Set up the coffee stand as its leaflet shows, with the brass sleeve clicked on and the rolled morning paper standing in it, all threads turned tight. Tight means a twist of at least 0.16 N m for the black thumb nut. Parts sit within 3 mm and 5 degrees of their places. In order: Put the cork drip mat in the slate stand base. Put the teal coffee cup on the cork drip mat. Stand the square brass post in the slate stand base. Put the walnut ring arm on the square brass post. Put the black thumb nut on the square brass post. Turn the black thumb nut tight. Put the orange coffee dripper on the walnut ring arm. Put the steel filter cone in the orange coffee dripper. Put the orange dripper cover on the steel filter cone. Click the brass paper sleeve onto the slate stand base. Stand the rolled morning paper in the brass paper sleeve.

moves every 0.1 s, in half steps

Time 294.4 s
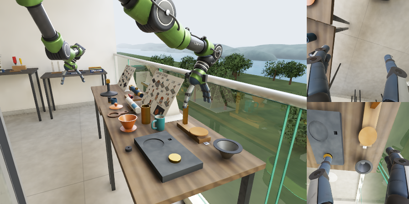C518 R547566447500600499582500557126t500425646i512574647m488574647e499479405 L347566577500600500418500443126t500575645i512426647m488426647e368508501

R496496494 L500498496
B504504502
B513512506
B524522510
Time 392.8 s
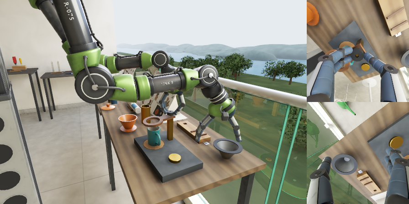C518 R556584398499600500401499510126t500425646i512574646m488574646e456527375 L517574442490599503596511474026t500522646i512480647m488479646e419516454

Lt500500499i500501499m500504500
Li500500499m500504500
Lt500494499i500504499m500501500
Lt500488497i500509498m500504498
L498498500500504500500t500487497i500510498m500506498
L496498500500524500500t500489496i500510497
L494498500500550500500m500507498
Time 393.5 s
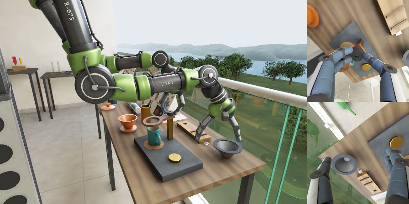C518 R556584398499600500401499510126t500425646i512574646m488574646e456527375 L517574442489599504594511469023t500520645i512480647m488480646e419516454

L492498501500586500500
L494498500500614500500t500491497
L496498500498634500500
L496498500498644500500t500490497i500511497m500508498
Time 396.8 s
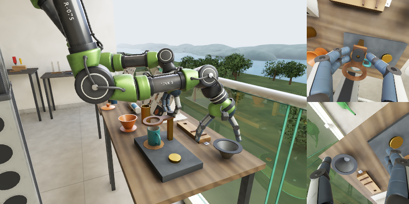C518 R556584398499600500401499510126t500425646i512574646m488574646e456527375 L516575442493599510556512418039t500529645i512472647m488473646e425513456

L498498498498368498500
L500496498498382496500
L500496498500404496500
L500498500500436498500
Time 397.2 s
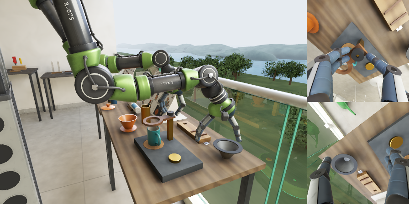C518 R556584398499600500401499510126t500425646i512574646m488574646e456527375 L517575442490599504593511465039t500529645i512472647m488473646e420516455

hold
hold
hold
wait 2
Lt500496500i500505499m500504500
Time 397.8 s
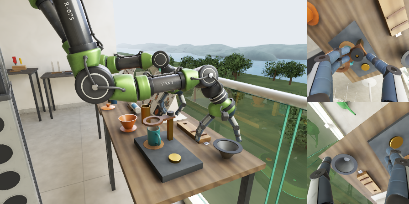C518 R556584398499600500401499510126t500425646i512574646m488574646e456527375 L517575442489599503596511475039t500529645i512472647m488473646e419516454

Lt500495500i500506499
Lt500495500i500506500m500504500
Lt500495500i500505500m500504500
Lt500495500i500505500m500504500
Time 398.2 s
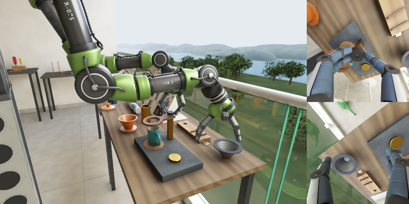C518 R556584398499600500401499510126t500425646i512574646m488574646e456527375 L517575442489599503596511475028t500523645i512479647m488477646e419516454

Lt500498500i500505500m500504500
Lt500501500i500501500m500504500
Lt500497499i500502499m500501500
Lt500491497i500506498m500504499
Lt500485495i500510497m500507498
L498498500500504498500t500485495i500511497m500509497
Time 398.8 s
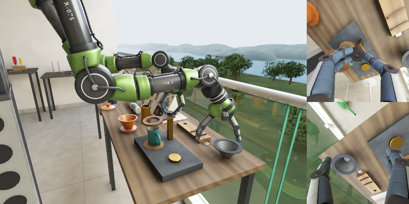C518 R556584398499600500401499510126t500425646i512574646m488574646e456527375 L517575442489599503596511474023t500520645i512481647m488480647e419516454

L496498498500522498500i500512496m500510496
L494498498500548498500
L492498499500584500500m500510497
L494498498500616500500
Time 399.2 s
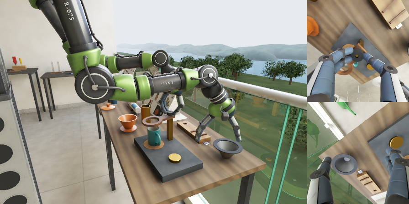C518 R556584398499600500401499510126t500425646i512574646m488574646e456527375 L516575442491599506585511449023t500520645i512481647m488480646e419516455

L496498498500636500500
L498498498498646498500
L498498498498648498500
L496498500498650500500
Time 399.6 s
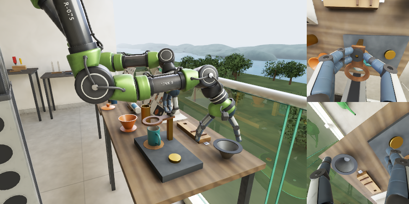C518 R556584398499600500401499510126t500425646i512574646m488574646e456527375 L516575442498599511525512404023t500520645i512481647m488480646e425513457

L496498500498650500500
L496498500498650500500
L496498500498650502500
L496498500498648502500
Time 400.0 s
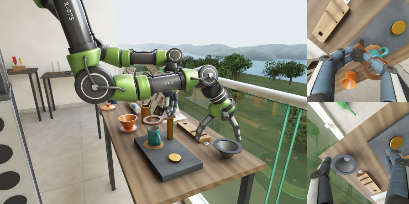C518 R556584398499600500401499510126t500425646i512574646m488574646e456527375 L516575442507599509448511415023t500520645i512481647m488480646e434506456

L496498500500630502500
L496498500500604502500
L496498500500566502500
L496498500500536502500
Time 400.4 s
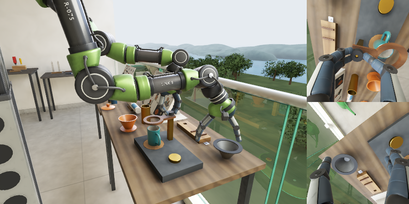C518 R556584398499600500401499510126t500425646i512574646m488574646e456527375 L516575442510599504412510454023t500520645i512481647m488480646e441500454

hold
L496498500
hold
hold
L498498500500498498500t500490497i500509497m500508497
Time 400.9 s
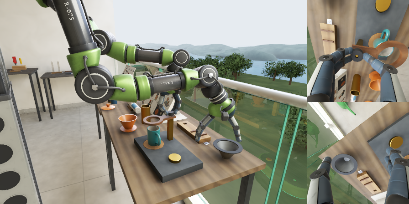C518 R556584398499600500401499510126t500425646i512574646m488574646e456527375 L516575442509600504410510457023t500520645i512481647m488480646e442499454

L498496500500494498500t500497499i500503499m500503499
L498496500500484498500t500501500i500499500m500499500
L498498500500472498500t500502500i500498500m500498500
L498498500502448500500t500503500i500497500m500497500
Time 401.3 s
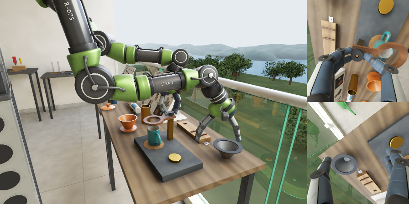C518 R556584398499600500401499510126t500425646i512574646m488574646e456527375 L516575442510599505415511449027t500523645i512479647m488478646e441500454

L498498500500424500500t500504500i500496500m500496500
L498498500500400500500t500506500i500494500m500495500
L498498500500382498500t500505500i500495500
L496498498500372498500t500503500
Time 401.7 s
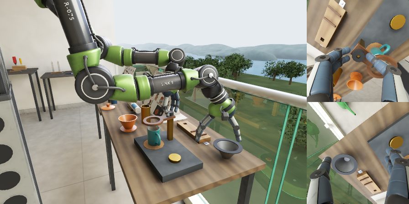C518 R556584398499600500401499510126t500425646i512574646m488574646e456527375 L517575442506599510452512413038t500529645i512473647m488473646e437504456

L496498498498366498500
L496498498498366498500
L498498498498364500500
L498498498498364498500
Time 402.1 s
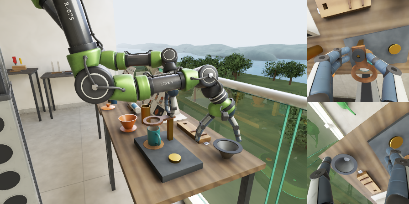C518 R556584398499600500401499510126t500425646i512574646m488574646e456527375 L517575442497599512522512403039t500529645i512473647m488473646e428511457

L498498498498364498500
L498498498498366498500
L498498500498368496500
L500496500498382496500
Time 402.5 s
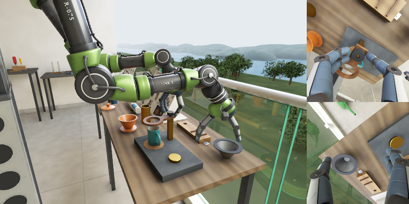C518 R556584398499600500401499510126t500425646i512574646m488574646e456527375 L516575442490599507581512443039t500529645i512473647m488473646e422515456

L500498498500404496500
L500498498500436498500
hold
hold
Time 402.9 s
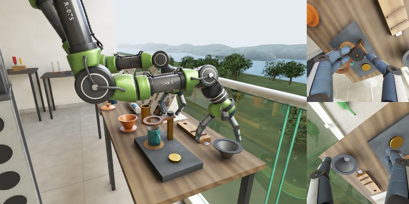C518 R556584398499600500401499510126t500425646i512574646m488574646e456527375 L517575442489599503596511474039t500529645i512473647m488473646e420516454

hold
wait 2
Lt500496500i500505500m500504500
Lt500495500
Lt500495500i500505500m500505500
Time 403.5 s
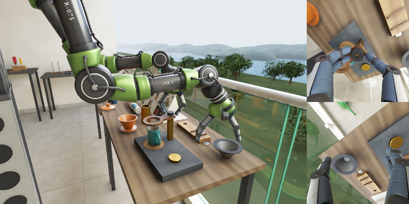C518 R556584398499600500401499510126t500425646i512574646m488574646e456527375 L517575442489599503596511475034t500526645i512476647m488475646e419516454

Lt500495500i500505500m500504500
Lt500495500i500505500m500504500
Lt500495500i500505500m500504500
Lt500501500i500501500m500505500
Lt500497499i500503499m500502500
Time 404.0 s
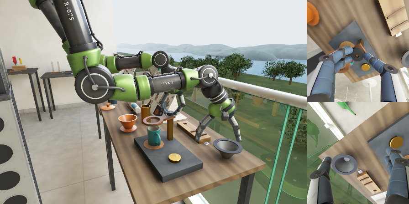C518 R556584398499600500401499510126t500425646i512574646m488574646e456527375 L517575442489599503596511474026t500523646i512480647m488480647e420516454

Lt500491497i500507497m500505498
Lt500485494i500511496m500509496
L498498500500504498500
L496496500500522498500t500486495i500511497m500510497
L494496500500548498500
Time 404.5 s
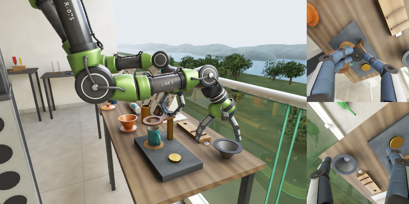C518 R557584398499600500401499510126t500425646i512574646m488574646e456527375 L517575442490599504595511472023t500520645i512481647m488480646e419516454

L494496500500584500500
L496498500500616500500i500512496
L496498500498636500500
L498498500498646498500
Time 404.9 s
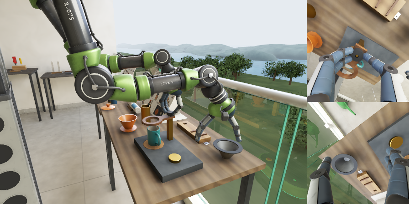C518 R556584398499600500401499510126t500425646i512574646m488574646e456527375 L516575442492599509568512428023t500520645i512481647m488480646e422515456

L498498498496648498500
L496498498498650500500
L496498498498650500500
L496498498498650502500
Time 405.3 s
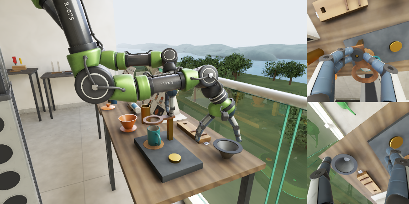C518 R556584398499600500401499510126t500425646i512574646m488574646e456527375 L516575442501599512496512401023t500520645i512481647m488480646e430510457

L496498500498650502500
L496498500498648502500
L494498500498630502500
L494496500500604502500
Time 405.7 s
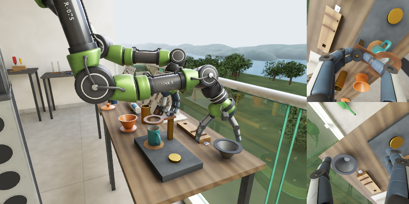C518 R556584398499600500401499510126t500425646i512574646m488574646e456527375 L516575442509599507427511433023t500520645i512481647m488480646e439502455

L494496500500568502500
hold
hold
hold
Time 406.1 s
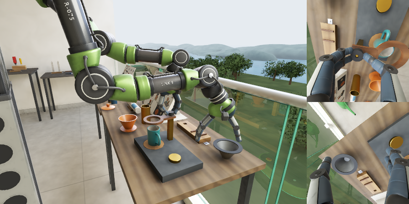C518 R556584398499600500401499510126t500425646i512574646m488574646e456527375 L516575442510599504410510457023t500520645i512481647m488480646e442499454

hold
hold
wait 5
L498496500500498500500t500494498i500506498m500506498
L498496500500494500500t500499500i500501500m500501500
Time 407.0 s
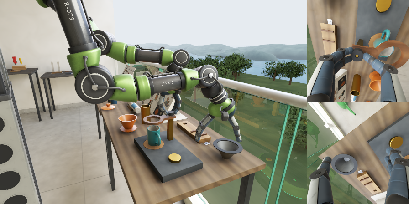C518 R556584398499600500401499510126t500425646i512574646m488574646e456527375 L516575442510599504410510457023t500520645i512481647m488480646e442499454

L498496500500486500500t500501500i500498500m500498500
L496496500500472500500t500502500i500497500m500497500
L496498500500448500500t500503500i500496500m500496500
L496498500500424500500t500506500i500493500m500495500
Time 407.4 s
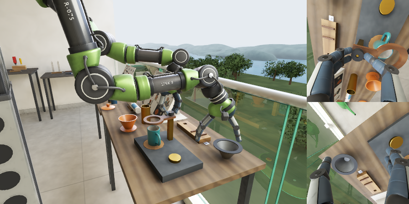C518 R556584398499600500401499510126t500425646i512574646m488574646e456527375 L516574442509599505417510446029t500524645i512478647m488477647e441500454

L498500500500400500500t500506500m500495500
L498498500500382500500t500504500
L496498500500372500500t500501500
L496498498498366498500
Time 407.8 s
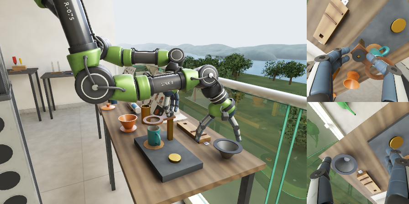C518 R556584398499600500401499510126t500425646i512574646m488574646e456527375 L517575442504599511460511409039t500529645i512473647m488473647e435506456

L496498498498364498500
L496498498498364498500
L498498498498364498500
L498498498498366498500
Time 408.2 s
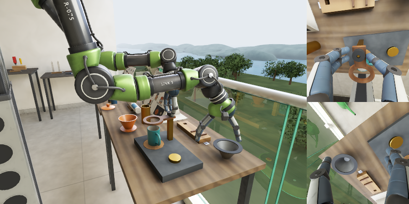C518 R556584398499600500401499510126t500425646i512574646m488574646e456527375 L516575443496599511531512406039t500529645i512472647m488472647e426512457

L498498498498366498500
L498498500498368498500
L500496500500382496500
L500496498500404496500
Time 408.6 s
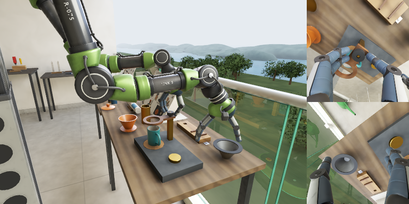C518 R556584398499600500401499510126t500425646i512574646m488574646e456527375 L516575443490599506585512449039t500529645i512472647m488472647e420516455

L500498498500436496500
hold
hold
hold
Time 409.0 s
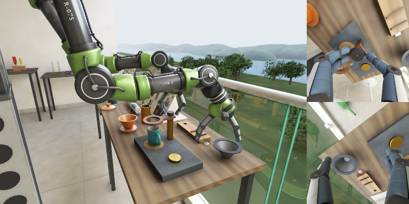C518 R556584398499600500401499510126t500425646i512574646m488574646e456527375 L517575442490599503596510474039t500529645i512472647m488472647e419517454

hold
hold
Lt500496500i500505500m500504500
Li500506500m500505500
Lt500496500m500505500
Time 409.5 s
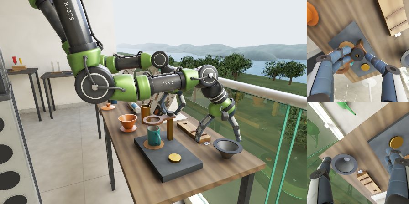C518 R556584398499600500401499510126t500425646i512574646m488574646e456527375 L517575442490599503596510474032t500525645i512477647m488476647e419517454

Lt500496500i500506500m500505500
Lt500496500i500506500m500505500
Lt500496500i500506500m500505500
Lt500501500i500501499m500501500
Lt500491497i500508497m500507498
Lt500481492i500515494m500514494
